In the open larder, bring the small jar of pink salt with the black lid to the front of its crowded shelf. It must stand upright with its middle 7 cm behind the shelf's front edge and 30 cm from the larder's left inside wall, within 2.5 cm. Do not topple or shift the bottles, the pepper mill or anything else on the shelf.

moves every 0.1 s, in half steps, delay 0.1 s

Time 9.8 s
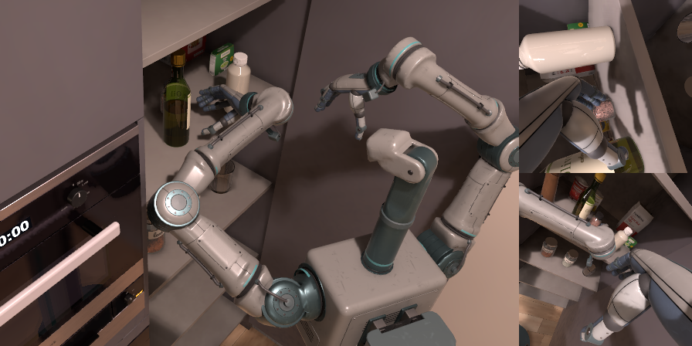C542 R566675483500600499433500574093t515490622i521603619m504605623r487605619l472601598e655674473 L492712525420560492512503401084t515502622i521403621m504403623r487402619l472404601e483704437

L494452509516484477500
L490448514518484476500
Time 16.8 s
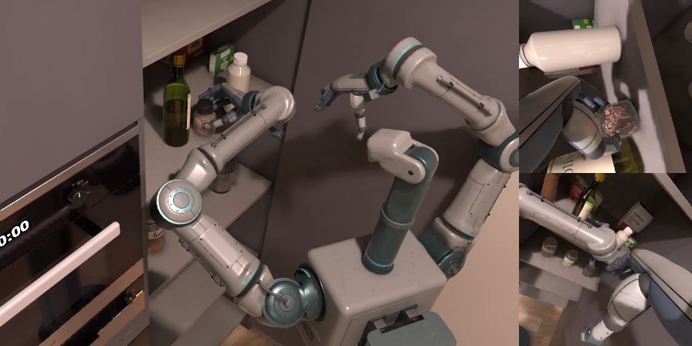C542 R566675483500600499433500574093t515490622i521603619m504605623r487605619l472601598e655674473 L493713525419558491514505401047t514485622i521422623m504423623r487429619l472426608e483704438

hold
hold
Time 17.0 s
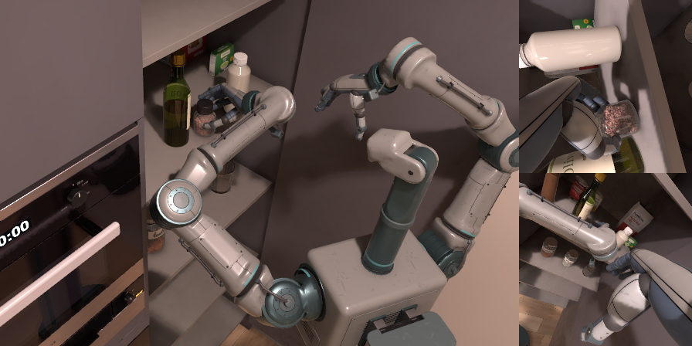C542 R566675483500600499433500574093t515490622i521603619m504605623r487605619l472601598e655674473 L493713525419558491514505401047t514485622i521422623m504423623r487429619l472426608e483704438

L500500500
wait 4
Lt501488498i500507499m500504499r500501500
Lt499500500i499500500m499500500r500501500
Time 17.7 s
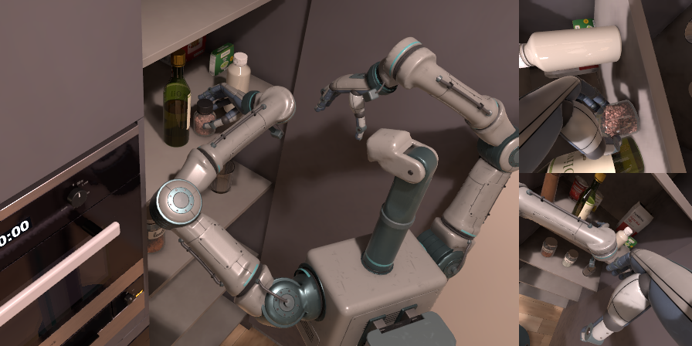C542 R566675483500600499433500574093t515490622i521603619m504605623r487605619l472601598e655674473 L493713525419558491514505401047t514485622i521422623m504423623r487428619l472426608e483704438

Lt500502500i500498500m500498500r500498500l500499500
Lt500504500i500496500m500496500r500495500l500496500
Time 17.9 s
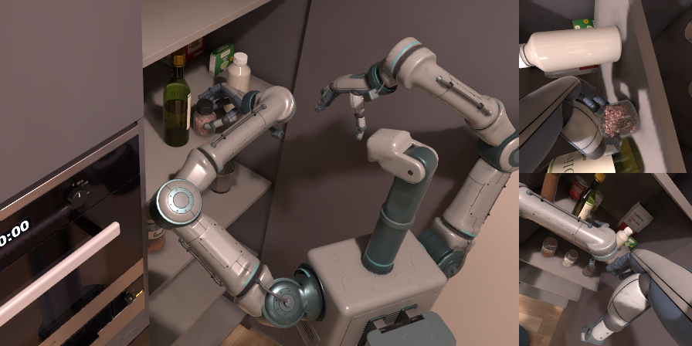C542 R566675483500600499433500574093t515490622i521603619m504605623r487605619l472601598e655674473 L493713525419558491514505401050t514487622i521420623m503422623r487428619l472426608e483704438

Lt500509499i500490500m501489500r500484500l501487497
Lt501517499i500484499m501481500r500478501l500483495
